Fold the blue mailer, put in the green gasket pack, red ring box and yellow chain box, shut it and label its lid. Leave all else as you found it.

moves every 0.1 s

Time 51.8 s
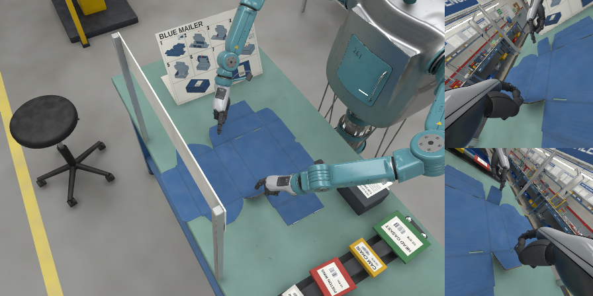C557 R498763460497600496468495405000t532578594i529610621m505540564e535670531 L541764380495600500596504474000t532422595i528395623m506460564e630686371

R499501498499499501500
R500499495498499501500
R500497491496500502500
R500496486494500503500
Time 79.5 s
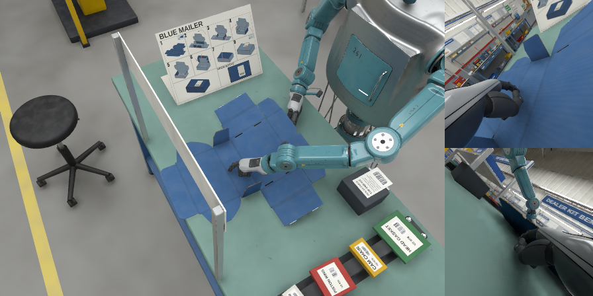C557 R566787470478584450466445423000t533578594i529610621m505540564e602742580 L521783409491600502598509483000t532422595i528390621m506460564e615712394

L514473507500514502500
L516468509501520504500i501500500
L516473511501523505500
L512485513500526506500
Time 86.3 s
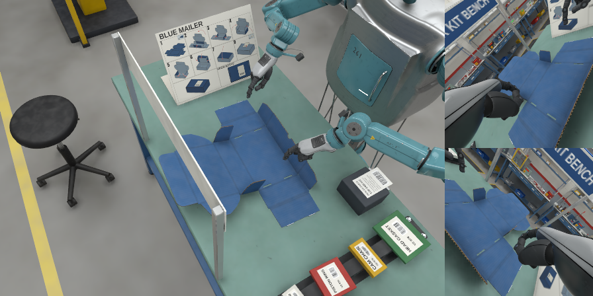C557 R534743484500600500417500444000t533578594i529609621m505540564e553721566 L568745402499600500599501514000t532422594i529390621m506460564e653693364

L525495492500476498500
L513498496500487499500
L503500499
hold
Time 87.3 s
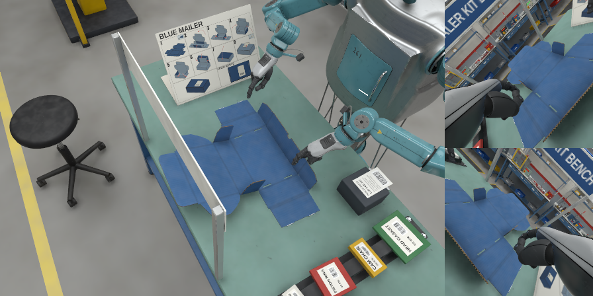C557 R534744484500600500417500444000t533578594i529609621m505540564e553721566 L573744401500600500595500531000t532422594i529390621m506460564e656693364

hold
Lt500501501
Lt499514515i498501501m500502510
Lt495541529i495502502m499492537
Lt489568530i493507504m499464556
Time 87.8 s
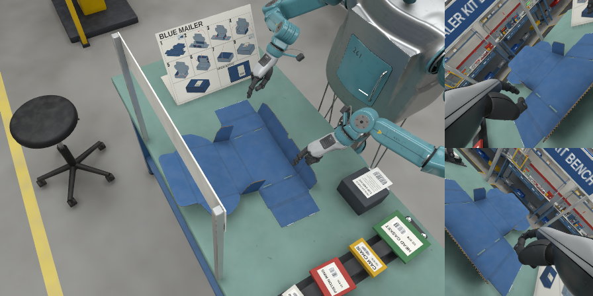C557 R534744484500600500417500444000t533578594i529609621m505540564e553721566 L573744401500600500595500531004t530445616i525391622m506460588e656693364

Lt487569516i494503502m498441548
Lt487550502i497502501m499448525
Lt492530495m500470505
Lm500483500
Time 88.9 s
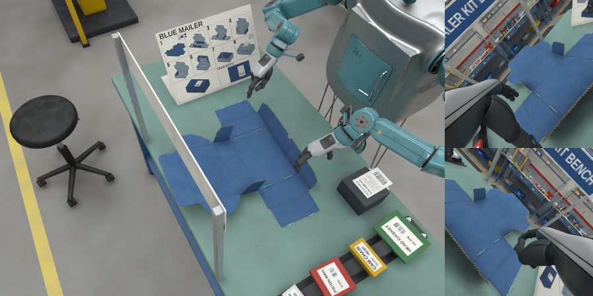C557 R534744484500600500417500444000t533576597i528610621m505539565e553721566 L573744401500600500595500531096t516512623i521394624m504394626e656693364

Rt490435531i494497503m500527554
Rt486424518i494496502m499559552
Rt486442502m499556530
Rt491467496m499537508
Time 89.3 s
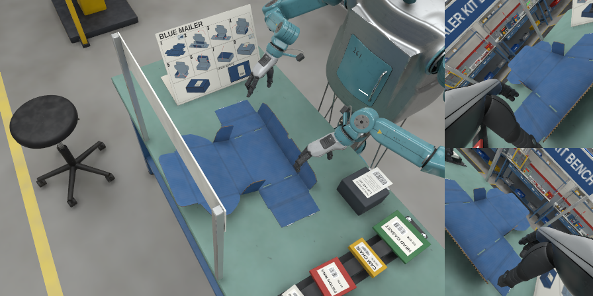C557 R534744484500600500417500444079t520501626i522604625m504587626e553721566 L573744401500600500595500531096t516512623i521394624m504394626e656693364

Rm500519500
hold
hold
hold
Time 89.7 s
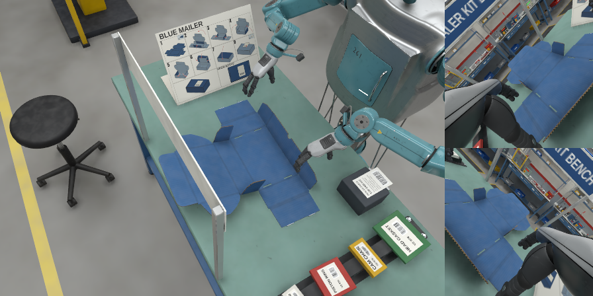C557 R534744484500600500417500444096t515488623i521601626m504606626e553721566 L573744401500600500595500531096t516512623i521394624m504394626e656693364

hold
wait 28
R505510502500502500500t500505502i500498500m500496500 L505510502500499500500t500490501i500509501m500505499
R510520504500503500500i500498500 L510521503
R513525504500503500500m500496499 L512525503500498500500t499491501i500507501m500505500
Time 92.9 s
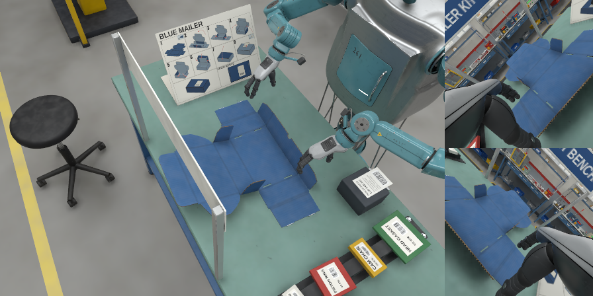C557 R537749485500600500415500447092t516492624i521596627m504602626e555723568 L576749402500600500595500532088t516503624i521403625m504399625e657695364

R512524504500503500500t500505501m500496500e510507508 L512524503500498500500t499493500i500505500m500506500e506508501
R512525504500503500500t500504500i500504498m500495500 L512525503500498500500t500493500i500505500m500506500e506508502
R511525505500503501500t499504500i500505498m500495500 L511525503500498500500t500494500m500505500e506509502
R508523503t499503500i500509498m500495500 L508523502500498500500t500494500i500505500m500506500
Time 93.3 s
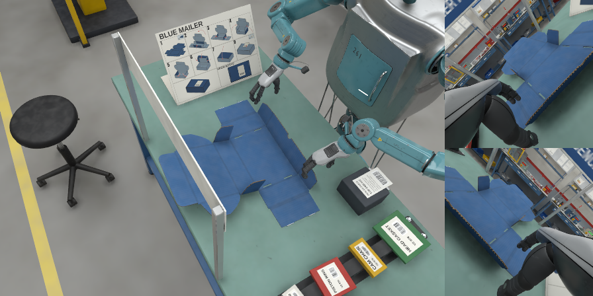C557 R542760486500600500413500450084t515497625i521596627m504597625e560727571 L581760403500600500594500535075t515496624i521408625m504405625e660699365

R503520501500501500500t500503500m500495500 L503520500t500494500i500505500m500506500
R499518499t500503500m500495500 L499518499t500494500i500505500m500505500
R496516498t500503500m500495500 L496516498t500495500i500505500m500505500
R495515498t500503499m500495500 L496516498t500495500i500505500m500505500
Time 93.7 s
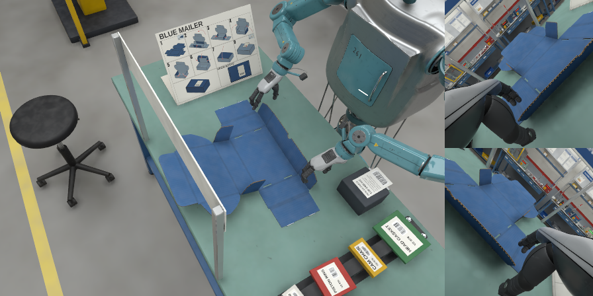C557 R541767486500600500413500451081t515501625i521602625m504591625e563729571 L580767402500600500594500535061t515490624i521415625m504412625e660703366

R496514498m500495500 L495514498t500496500i500505500m500505500
R498509499t500503500m500495500 L497509498t500496500i500505500m500505500
Rt500506500m500495500 L499503499t500496500i500505500m500505500
Rm500495500 Li500505500m500505500
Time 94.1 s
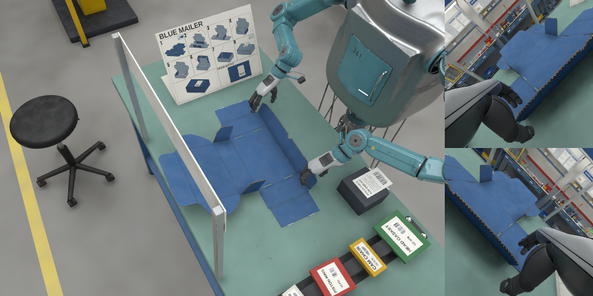C557 R540770486500600500413500451074t515504624i521602625m505585625e564729571 L579771402500600500594499535052t515485624i521420625m504417625e659704367

R500500500m500495500 Lt500497500i500505500m500505500
Rt500504500m500495500 Lt500497500i500505500m500505500
Rt500505500m500495500 Lt500497500i500505500m500505500
Rm500495500 Lt500497500i500505500m500505500
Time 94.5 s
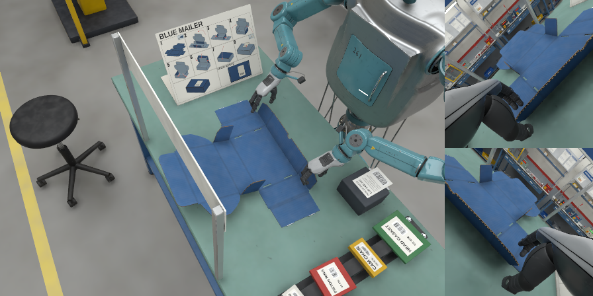C557 R540770486500600500413500451064t515511624i521602625m505578625e564729571 L579771402500600500594500535041t515482624i521427625m504424625e659704367

Rt500504500m499495500 Lt500497500i500505500m500505500
Rt500504500m499495500 Lt500497500i500505500m500504500
Rm500495500 Lt500496500i500505500m500504500
Rt500503500m500495500 Lt500496500i500505500m500504500
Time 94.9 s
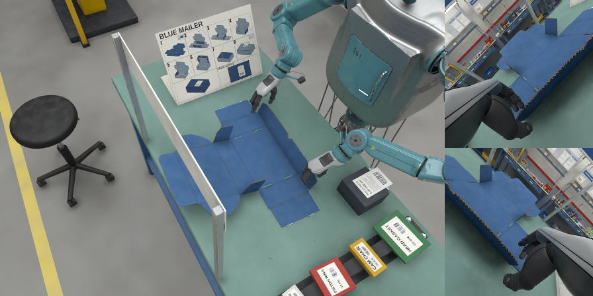C557 R540770486500600500413500451057t515515624i521602625m504572625e564729571 L579771402500600500594500535032t515478624i521433625m504429625e659704367

Rt500503500m500495500 Lt500496500i500505500m500504500
Rt500503500m500495500 Lt500496500i500505500m500504500
Rt500503500m500495500 Lt500496500i500505500m500504500
Rt500503500m500495500 Lt500496500i500505500m500504500
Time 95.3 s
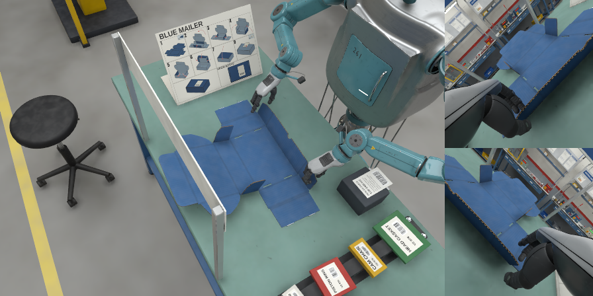C557 R540770486500600500413500451051t515518624i521602625m504566625e564729571 L579771402500600500594500535022t515473624i521439626m504434625e659704367

Rm500495500 Lt500496500i500505500m500504500
Rt500503500m500495500 Lt500496500i500506500m500504500
Rm500495500 Lt500496500i500506500m500504500
Rt500503500m500495500 Lt500496500i500506500m500505500
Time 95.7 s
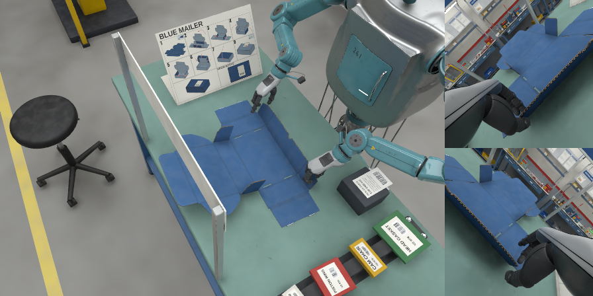C557 R540770486500600500413500451045t515521624i521602625m504560625e564729571 L579771402500600500594500535011t516469624i521445626m504439625e659704367

Rt500503500m500495500 Lt500496500i500505499m500505500
Rm500495500 Lt500496500i500504499m500505500
Rt500503500m500495500 Lt499500500i500502499m500505500
Rt500503500m500494500 Li500501500m500505500
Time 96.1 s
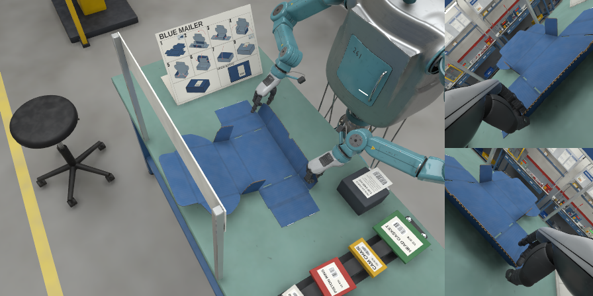C557 R540770486500600500413500451040t515523624i521602625m504555626e564729571 L579771402500600500594500535005t515467625i521448626m504445625e659704367

Rt500503500 Lm500505500
Rt500503500 Lt501488496i499507497m500502498
Rt500503500 Lt503476491i499515493m500504496
Rt500503500 Lt504467485i498521489m500507495
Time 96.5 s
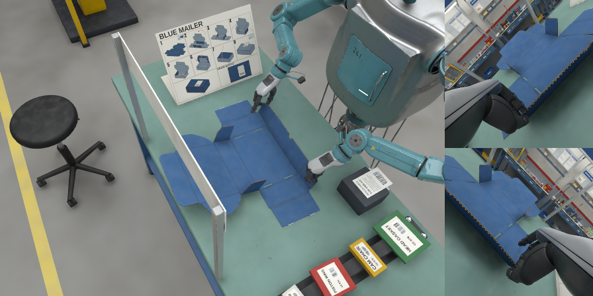C557 R540770486500600500413500451034t516527624i521602625m504550626e564729571 L579770402500600500594500535000t516463623i523449625m504449623e659704367

Rt500503500 Lt503470486
Rt499503500 Lt503472487
Rt499503500 Li497521489m501506497
Rt500503500
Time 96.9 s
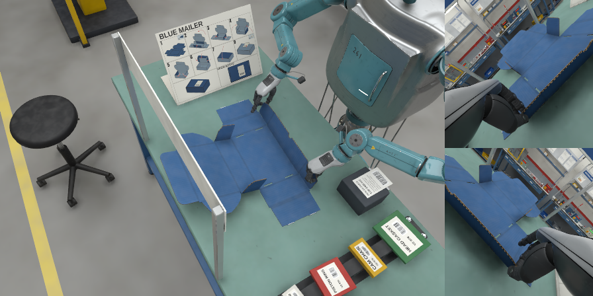C557 R540770486500600500413500451030t515531624i521602625m504550626e564729571 L579770402500600500594500535000t516462623i521449625m504450623e659704367

Rt500503500
Rt500503500
Rt500503500
Rt500503500i501505498
Ri501499501
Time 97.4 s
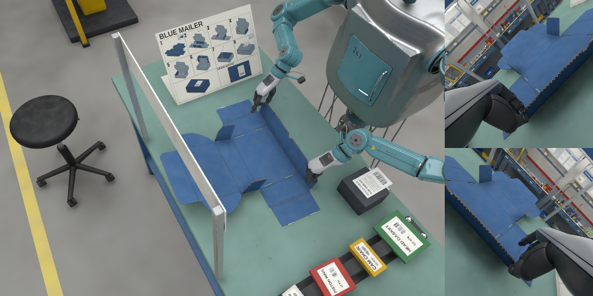C557 R540770486500600500413500451028t515534625i521603625m504550626e564729571 L579770402500600500594500535000t516462623i521449625m504450623e659704367

Ri501483504
Ri503483504
Ri502483503
Ri500483501
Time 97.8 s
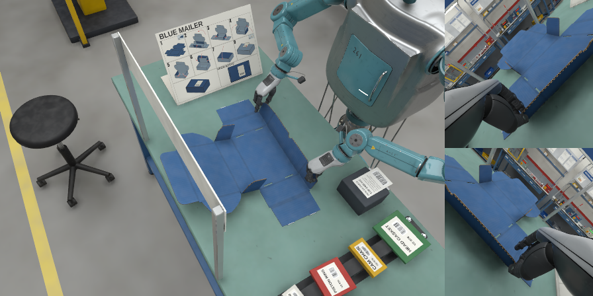C557 R540770486500600500413500451018t515534625i524584629m504551626e564729571 L579770402500600500594500535000t516462623i521449625m504450623e659704367

Ri499483500
Ri498483499
Ri499484498
hold
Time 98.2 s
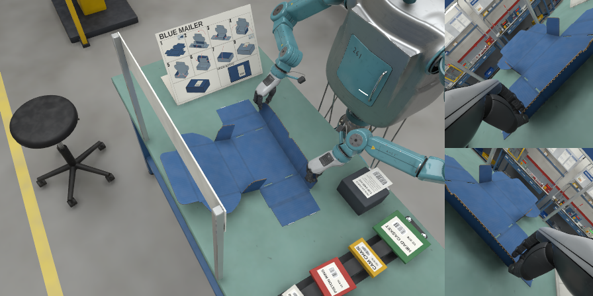C557 R540770486500600500413500451007t515534625i522563628m504551626e564729571 L579770402500600500594500535000t516462623i521449625m504450623e659704367

hold
Rt500506498i499487496m500497498
Rt502518494i498481493m501493497
Rt503528487i498477489m501490494
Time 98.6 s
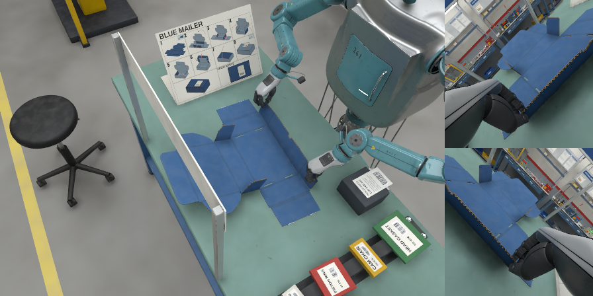C557 R540770486500600500413500451000t515536624i521551625m504550625e564729571 L579770402500600500594500535000t516462623i521449625m504450623e659704367

Rt504531485i498480490m501489493
Rm501489494 Lt502473487i498522488m501505497
hold
hold
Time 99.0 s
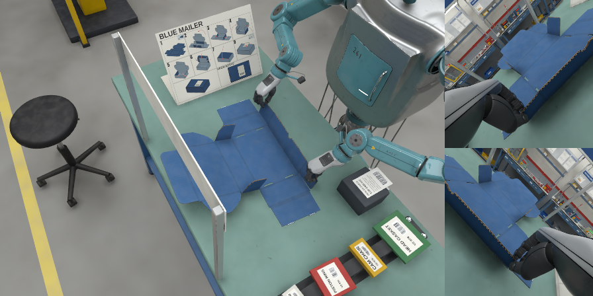C557 R540770486500600500413500451000t516538624i521551625m502547624e564729571 L579770402500600500593500536000t516462623i521449625m505450623e659704367

Rt503529486i498480490m503492496
hold
hold
Rt498529486
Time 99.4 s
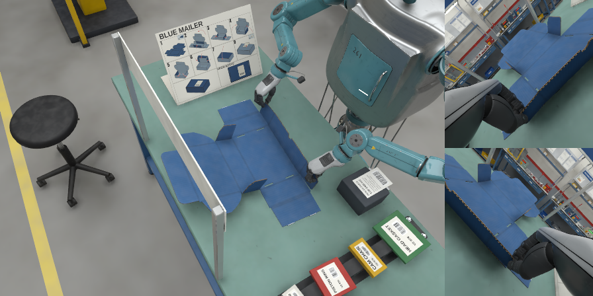C557 R540770486499600500413500451000t520538624i522550625m507546624e564729572 L579770401500600500593500536000t515462623i521449625m505450623e659704367

hold
R500499497500498499500 L499500502500502500500
R498494495500488499500 L496496500500512500500
R495488494499476500500 L493491498501524499500t504473488i498523488m499504498
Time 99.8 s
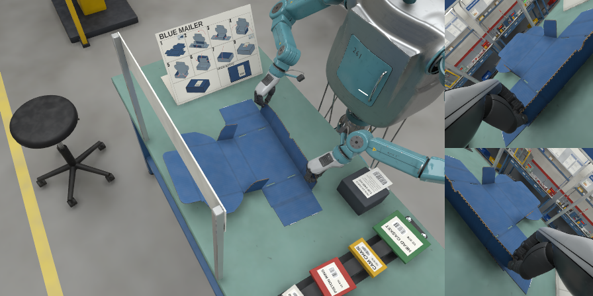C557 R539769485500600501419500441000t520538624i522550625m507546624e562728572 L578769401501600499597500525000t514462623i521449625m505449623e660703366

R494485493499469500500 L491487498501530499500
R492485494500468499500t496529486i497481490m498494496 L490486497500530500500
R487485492500469499500t494522490i498484492m498498498 L487487496500529500500e492478495
R482486488500469500500m499500500 L484487495500529500500
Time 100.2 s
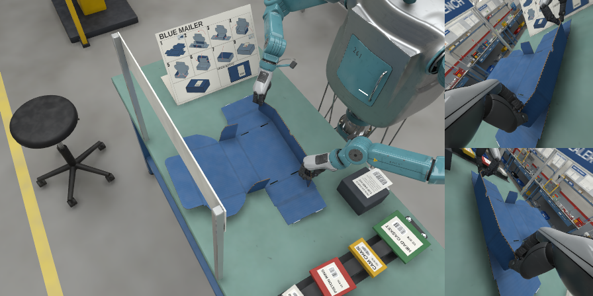C557 R535762482500600500454500411000t519541623i519553626m505543622e555718576 L573764400501600500598499482000t516461623i521448626m504450623e659695364

R478488484500469500500t495523489i498478489 L479487495500530500500t502476489i497524487m501505498
R478489481500469500500t496525488i501474487m500499500 L476488497500530500500
R482492478499469500500 L474491501501530501500
R487496477497469499500i498474487 L475495506502530502500
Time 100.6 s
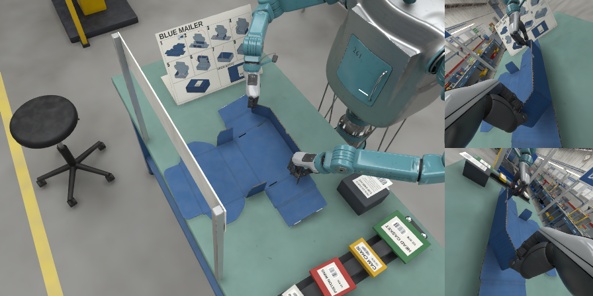C557 R527759473500600499498499400000t519541623i520553626m505543622e548712568 L563759399500600500581500442000t516461623i522449626m504449624e649689365

R492499476496469499500t494525488 L478498512503530503500
R497500476495468499500 L481500516503530503500
R502500476495468499500 L484500519504529504500
R505500476494469498500t495525487i497476487m500500499 L487501521506529504500
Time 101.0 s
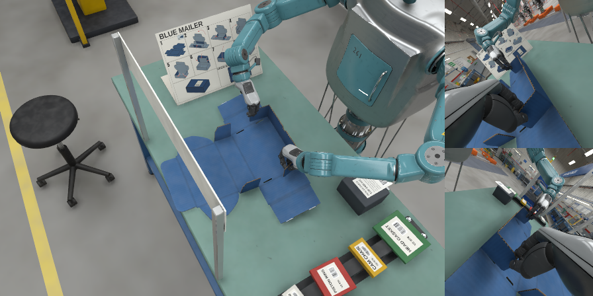C557 R526758463504600493542492410000t517541623i522552626m505544623e544713552 L555759407497600507550508414000t516461623i522449625m504449624e636696371

R510500478494470497500 L491501523507529504500
R514500481493470496500 L494500525508528503500
R518499485493470494500 L498500527509528502500
R522499488494470494500 L503500527509528501500e470504526
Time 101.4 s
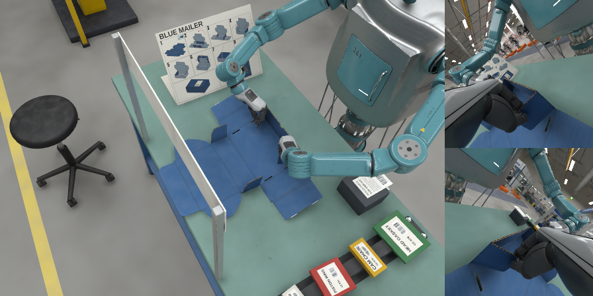C557 R533758455517598487575479438000t515542622i522551625m504546623e543713534 L554759418499598522510522403000t515460623i522449625m504448624e623701381

R527498493496471495500i497477488m500495499 L510499527506526501500i497524487m501507496
R530498497498474497500t498523488m501492496 L513498525503524500500
R520499500500484499500 L510500516501515499500
R508500500t500524489i497477489 Lt505477490i498522488m500510495
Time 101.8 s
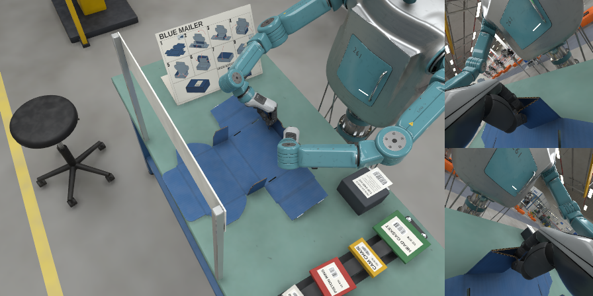C557 R543758454524597490589474464000t513542622i521550625m503543623e545712523 L558758426505597525483526405000t513461623i521451625m506446625e616702387

L499501502500500500500i498520489m499512494
L499501501
Rt501526488i497477488m502493497
Lt507475489
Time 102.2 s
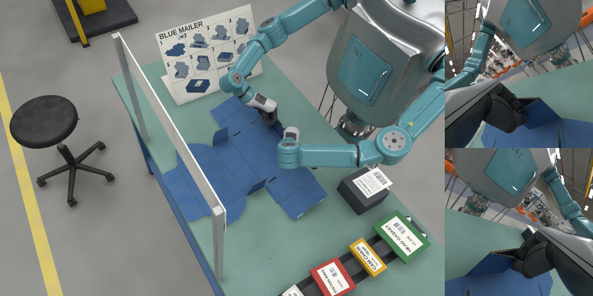C557 R543758454524597491590474464000t513541623i521550625m504543623e545712523 L558758426505597525482526405000t513461623i521452624m503446625e616702388

R498500499500502501500 L498501499500497500500
R486500499501513503500 L491501488498486500500
R473501500502525505500 L486502477495475500500
R469502505504530507500e493500534 L489502471491470499500
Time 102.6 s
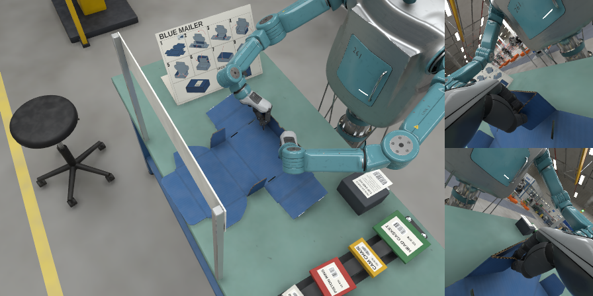C557 R535758454517598488580479443000t513542623i522550626m504543623e544712527 L554759420500598521505521402000t515461623i521450625m503449624e619702384

R472502511506531508500e493499539 L495502470489469498500i498522487m502508495
R476500518508531508500t502526487i496476487 L502501470489469498500
R480500521508529507500 L506500472490471497500e530484476
R488500514505519504500 L505499482494482498500t503476489i498525486m500505497e518487485
